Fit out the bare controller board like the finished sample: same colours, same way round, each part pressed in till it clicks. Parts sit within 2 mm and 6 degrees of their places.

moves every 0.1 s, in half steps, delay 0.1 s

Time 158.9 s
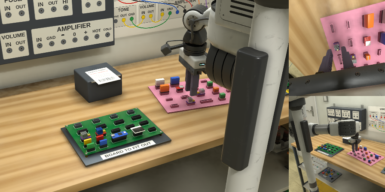C528 R536646529499600501468499595024e611562483

R500526500
R500524500
R500518500
R500512500
R500508500
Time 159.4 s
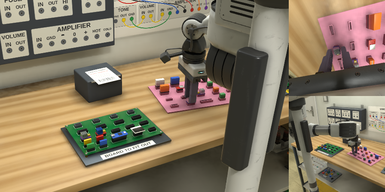C528 R536651529500600501468499595024e610565483

R500506500
hold
hold
R500500500500500500476
hold
hold
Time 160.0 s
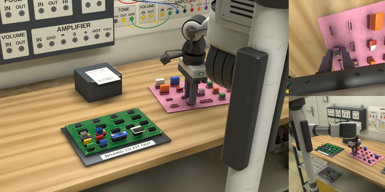C528 R536652529499600501468499595021e610566484

hold
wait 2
R500498500
R500490500
R498480499
R486472488500498500500
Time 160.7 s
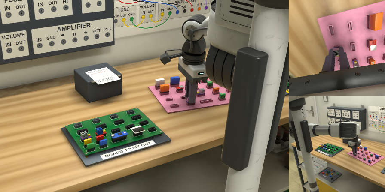C528 R536650529500600501468499595013e610564483

R471470477500496500500
R454474463500494500500
R440480451498494499500e476494523
R429484442498494499500e466498532
R424488439500494500500e463496534
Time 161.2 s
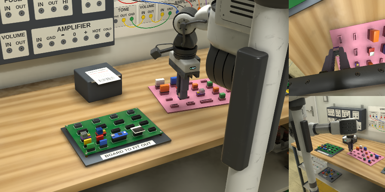C528 R525644520500600501464499593013e605561488

R421488436500492500500e455500539
R421490436499492502500e445498541
R421492436499494502500e440498542
R421492436500494500500e432502545
R420492438500494500500
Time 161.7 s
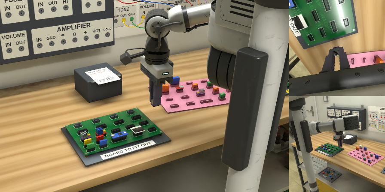C528 R504641502500600501458499591013e590561499

R422496439497492501500
R429498442497492501500
R439500450500494500500
R452504459500496500500
R463510468500496500500
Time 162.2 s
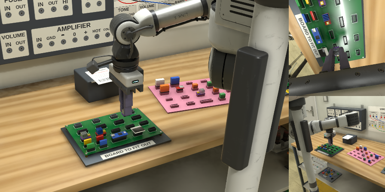C528 R487640488500600500453500588013e573561507

R477512483
R488512493
R497508498499500502500
hold
hold
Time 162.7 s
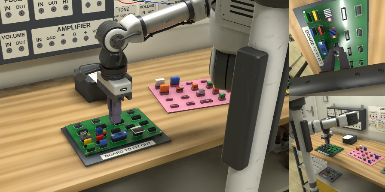C528 R481643483500600500451500587013e566563509

hold
R500506500
R498512499
R498516499
R500516500
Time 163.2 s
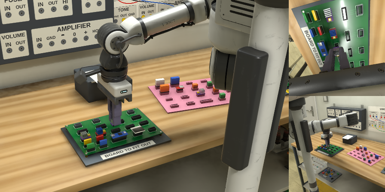C528 R481644483500600500451500587013e566564509

R500516500
R500516500
R500518500
R500522500
R500532500
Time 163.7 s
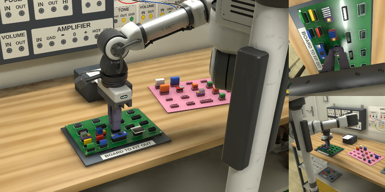C528 R481648483499600500451500587013e565566510

R500538500
R500536500501502498500
R500534500
R500520500
R500508500498500499500
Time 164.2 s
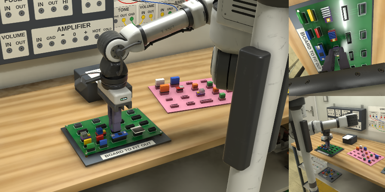C528 R481649483500600501452499588013e564567510

R500500500
R500496500
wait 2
R500496500500500500510
R500496500500500500507
hold
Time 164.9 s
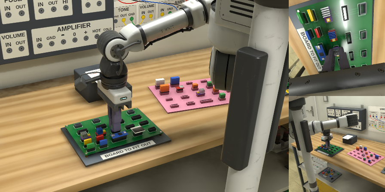C528 R481649483500600500452500588013e565566510

hold
hold
R500500500
R500494500
R500484500
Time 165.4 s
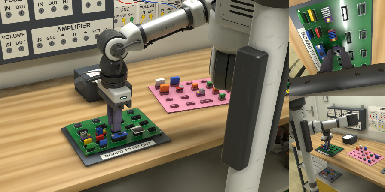C528 R481648483500600500452500588020e565566510

R509476505
R524472514
R543476526500500500504
R563482539500502500500
R577490547e592492462
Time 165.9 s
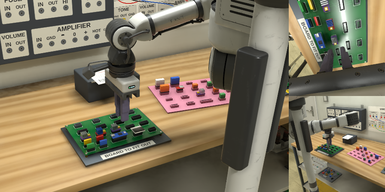C528 R490641489500600500452500588024e576561506

R586494552500504500500e597496453
R591496555500506500500
R593496556500506500500
R593498556501504498500
R593498556501504498500
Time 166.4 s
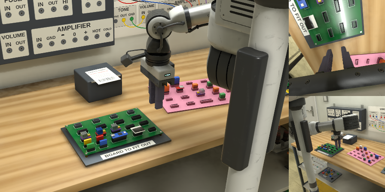C528 R513640504499600500456499590024e601559491

R593500556500506500500
R593500556500506500500
R591500555500506500500
R591500555500506500500
R591502555501506498500
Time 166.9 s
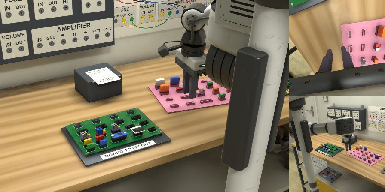C528 R535640517499600500460499592024e613558479

R593502556501506498500e527508464
R592504558e525514468
R590506557500506500500
R586506552
R578506545501504498500
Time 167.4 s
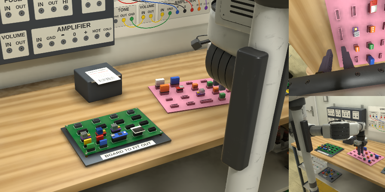C528 R562641534499600500465500594024e621561468

R566508539501504498500
R552510531500504500500
R534512521
R518514512
R508510507
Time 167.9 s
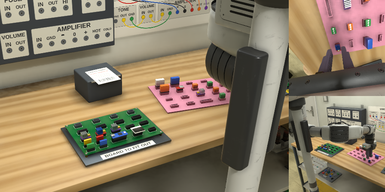C528 R574644541499600500467500595024e622563467

hold
hold
hold
R500512500500502500500
R500522500
R500526500
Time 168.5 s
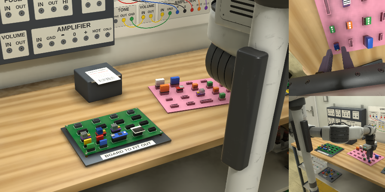C528 R574645542500600500468500595024e622564468

R500524500
R500520500
R500514500
R500508500
R500504500
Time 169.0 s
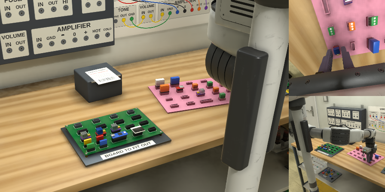C528 R574651542499600500468500595024e622567468

hold
R500500500500500500476
hold
hold
hold
hold
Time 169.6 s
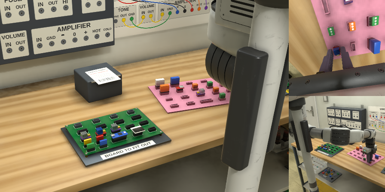C528 R574652542499600500468500595013e622567468

hold
hold
R500490500
R497478498
R483468490
R468466480500498500500
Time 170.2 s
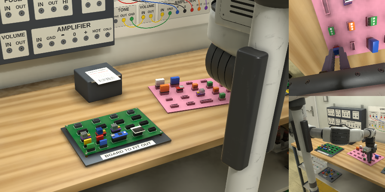C528 R574649541499600500468499595013e622565468

R448470466500496500500
R430476457500494500500
R417482447498494499500
R408486442498494499500
R407488441500494500500
